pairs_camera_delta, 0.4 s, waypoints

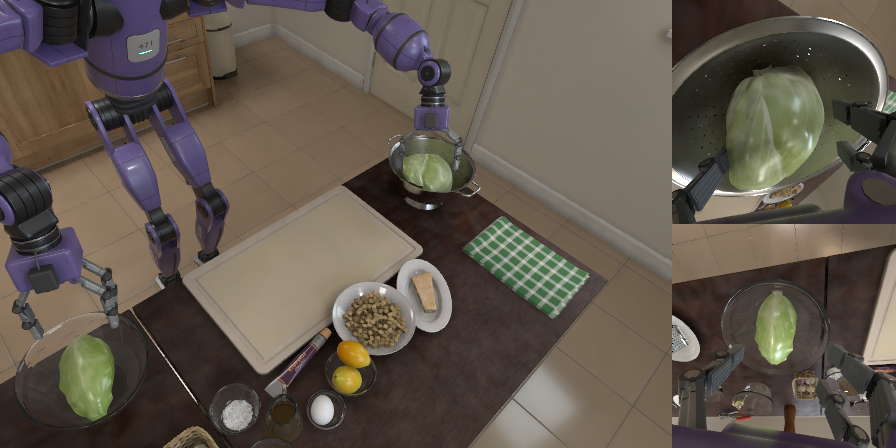R -451 168 806, 5 84 54, 92 -24 30, 108. L 260 -160 1292, 2 94 34, 97 7 -23, 128. Camera 1714, 6 -67 -74

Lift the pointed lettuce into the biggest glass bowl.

R: position x=+0 y=+0 z=+0 | L: position x=-5 y=-2 z=+0 rotation rx=+0.0 ry=-0.1 rz=+0.2
